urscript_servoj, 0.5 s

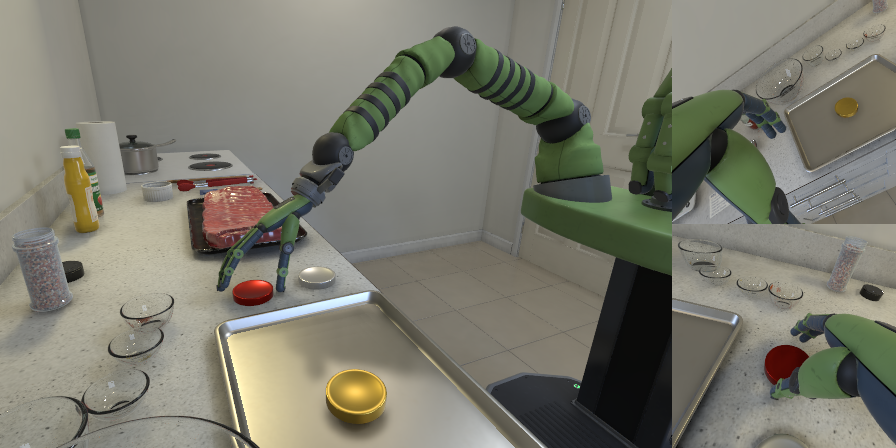R joints -6 62 -4 67 -18 11 27, 865 -95 928, 6 34 -94, 99 -11 3, 79, tips 18 51 147, 26 142 130, 5 148 137. L joints -2 10 -4 105 -30 29 13, 629 325 1185, 0 0 -100, -100 0 0, 118, tips 15 27 141, 23 -110 144, 6 -110 144. Torso joints 537. Camera 1015 482 1243, -37 -87 -33, -92 39 1
servoj([-0.1037, 1.0839, -0.0676, 1.1764, -0.3206, 0.1917, 0.4781]) # right
rq_move(84) # right
set_thumb([0.018, 0.051, 0.147]) # right
set_index([0.026, 0.142, 0.130]) # right
set_middle([0.005, 0.148, 0.137]) # right
servoj([-0.0291, 0.1693, -0.0683, 1.8371, -0.5182, 0.5103, 0.2222]) # left
rq_move(0) # left
set_thumb([0.015, 0.027, 0.141]) # left
set_index([0.023, -0.110, 0.144]) # left
set_middle([0.006, -0.110, 0.144]) # left
set_torso([0.537])

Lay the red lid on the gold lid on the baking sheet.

rq_move(83) # right
set_thumb([0.017, 0.045, 0.147]) # right
set_index([0.025, 0.142, 0.129]) # right
set_middle([0.006, 0.132, 0.144]) # right
